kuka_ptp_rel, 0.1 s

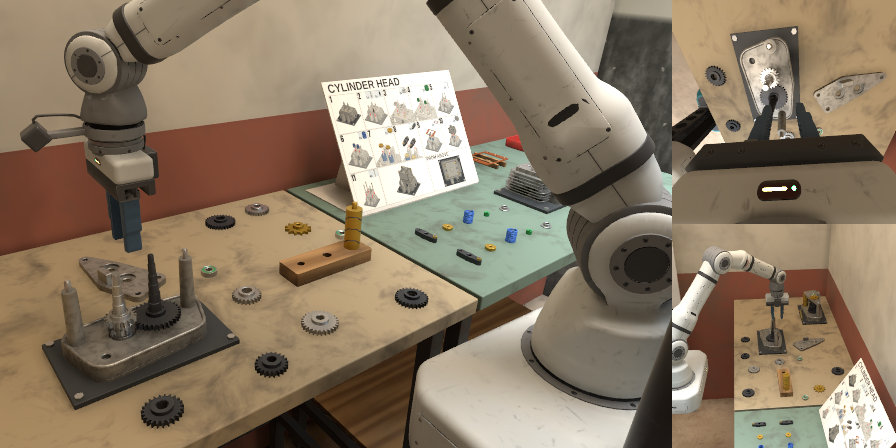R joints -43 36 87 0 57 129, 500 405 158, 0 0 -100, 100 7 0, 34. Torso joints 499. Base. Camera -183 575 496, 73 -54 -42, -58 -81 6

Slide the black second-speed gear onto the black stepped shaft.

PTP_REL {A1 2.13, A2 0.41, A3 -0.55, A4 0.00, A5 0.12, A6 -2.13}
